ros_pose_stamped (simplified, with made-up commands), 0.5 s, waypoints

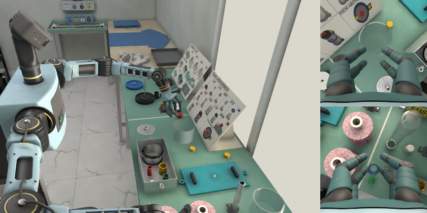R 509 -466 104, 53 21 -82, 36 -93 0, 26, tips 18 -21 131, 19 21 131, -19 19 135, -19 -20 135. L 657 179 140, 36 -35 -87, -70 -72 0, 32, tips 19 24 131, 19 -24 132, -19 -24 131, -19 24 131. Base. Camera 315 -890 885, 20 82 -54, 98 -21 3
right_pose: {position: {x: 0.5089, y: -0.4658, z: 0.1039}, orientation: {x: -0.938, y: -0.176, z: -0.294, w: 0.055}}
right_gripper: {position: 0.0260}
right_thumb: {thumb_x: 0.0183, thumb_y: -0.0209, thumb_z: 0.1311}
right_index: {index_x: 0.0186, index_y: 0.0212, index_z: 0.1309}
right_middle: {middle_x: -0.0186, middle_y: 0.0187, middle_z: 0.1352}
right_ring: {ring_x: -0.0186, ring_y: -0.0195, ring_z: 0.1353}
left_pose: {position: {x: 0.6566, y: 0.1789, z: 0.1401}, orientation: {x: 0.895, y: -0.362, z: 0.240, w: 0.099}}
left_gripper: {position: 0.0321}
left_thumb: {thumb_x: 0.0186, thumb_y: 0.0243, thumb_z: 0.1314}
left_index: {index_x: 0.0186, index_y: -0.0240, index_z: 0.1316}
left_middle: {middle_x: -0.0186, middle_y: -0.0240, middle_z: 0.1315}
left_ring: {ring_x: -0.0186, ring_y: 0.0239, ring_z: 0.1314}
base: {forward: 0.0000, left: 0.0000, turn_left: 0.000}

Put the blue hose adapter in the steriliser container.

right_pose: {position: {x: 0.5095, y: -0.4637, z: 0.1274}, orientation: {x: -0.942, y: -0.154, z: -0.294, w: 0.049}}
right_thumb: {thumb_x: 0.0183, thumb_y: -0.0217, thumb_z: 0.1311}
right_index: {index_x: 0.0186, index_y: 0.0211, index_z: 0.1310}
right_middle: {middle_x: -0.0186, middle_y: -0.0006, middle_z: 0.1292}
right_ring: {ring_x: -0.0186, ring_y: 0.0001, ring_z: 0.1292}
left_pose: {position: {x: 0.6567, y: 0.1790, z: 0.1400}, orientation: {x: 0.895, y: -0.362, z: 0.240, w: 0.099}}
left_gripper: {position: 0.0322}
left_thumb: {thumb_x: 0.0186, thumb_y: 0.0244, thumb_z: 0.1314}
left_index: {index_x: 0.0186, index_y: -0.0241, index_z: 0.1315}
left_middle: {middle_x: -0.0186, middle_y: -0.0241, middle_z: 0.1314}
left_ring: {ring_x: -0.0186, ring_y: 0.0240, ring_z: 0.1314}
base: {forward: 0.0000, left: 0.0002, turn_left: 0.000}
